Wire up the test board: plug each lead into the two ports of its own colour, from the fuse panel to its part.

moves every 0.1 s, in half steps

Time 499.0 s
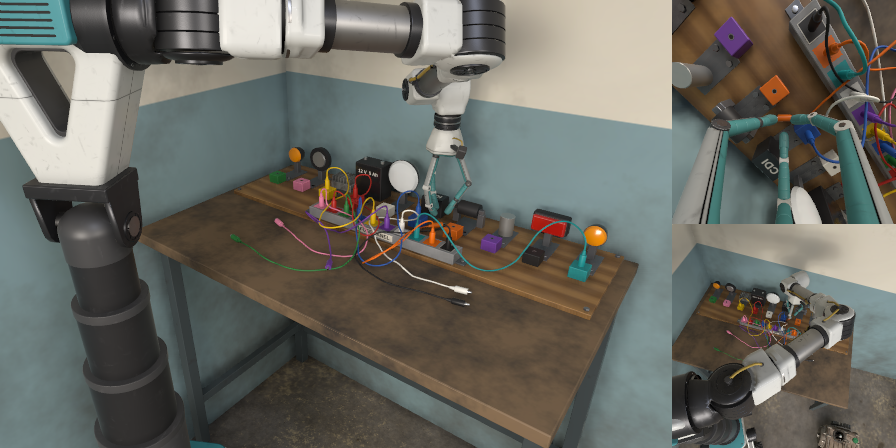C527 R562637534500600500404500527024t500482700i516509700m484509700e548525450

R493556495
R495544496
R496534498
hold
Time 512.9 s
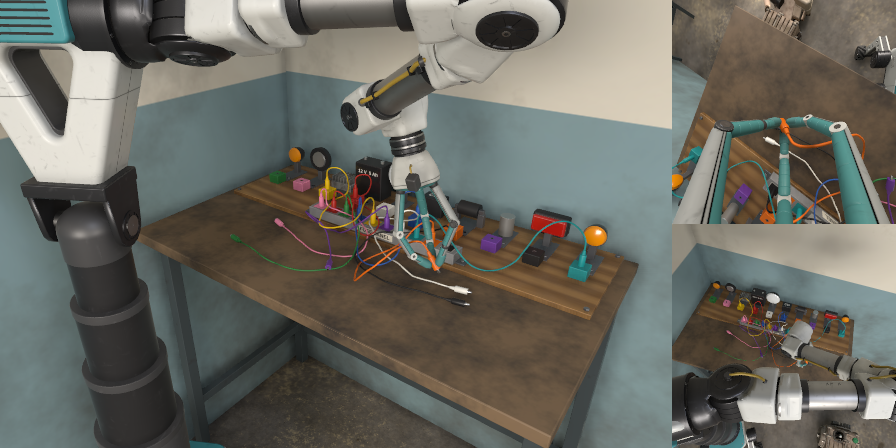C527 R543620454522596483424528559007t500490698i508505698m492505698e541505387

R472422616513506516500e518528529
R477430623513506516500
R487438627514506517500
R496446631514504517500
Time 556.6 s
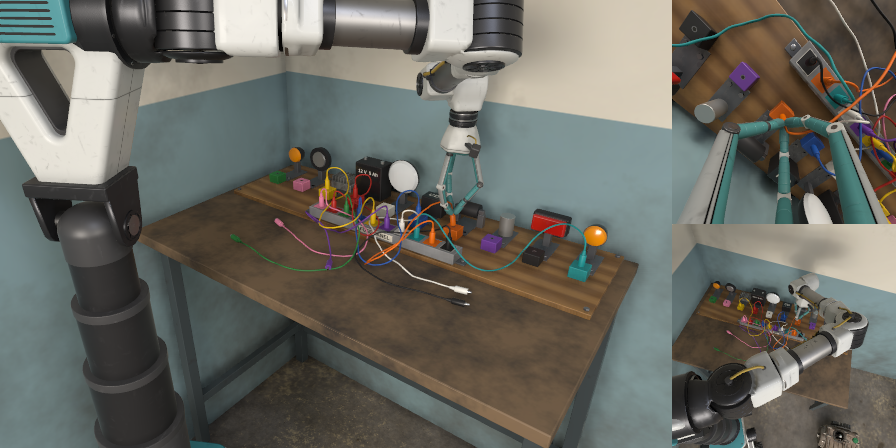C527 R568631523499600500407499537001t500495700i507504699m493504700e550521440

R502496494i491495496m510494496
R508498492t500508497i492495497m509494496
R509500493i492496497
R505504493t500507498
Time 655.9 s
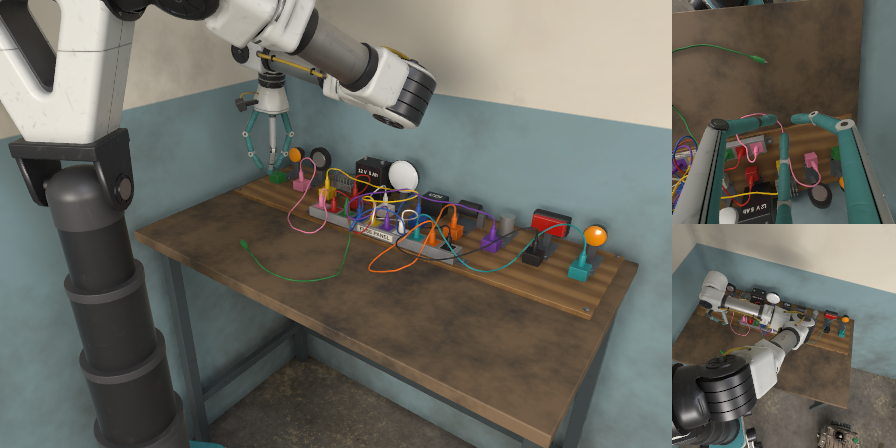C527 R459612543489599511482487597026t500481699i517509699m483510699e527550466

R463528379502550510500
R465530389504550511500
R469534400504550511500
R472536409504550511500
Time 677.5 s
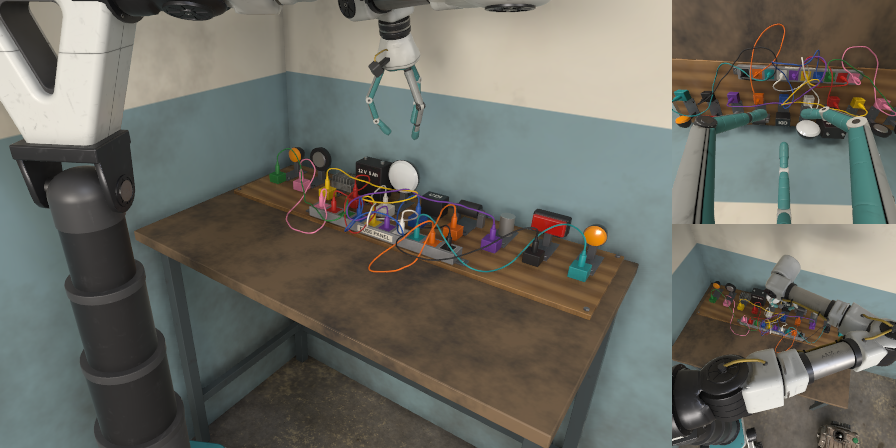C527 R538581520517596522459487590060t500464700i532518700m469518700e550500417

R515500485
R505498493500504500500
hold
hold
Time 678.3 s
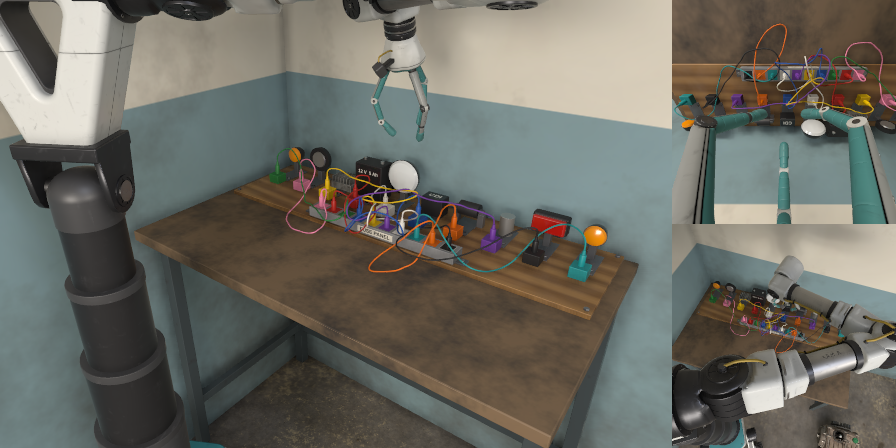C527 R540581519517596521462487591060t500464700i532518700m469518700e550499415

hold
hold
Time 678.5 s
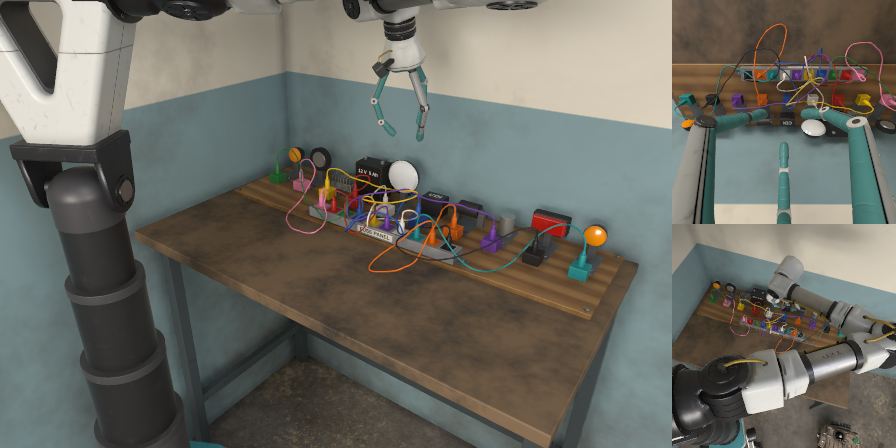C527 R540581519517596521462487591060t500464700i532518700m469518700e550499415

hold
hold
R496498498
done
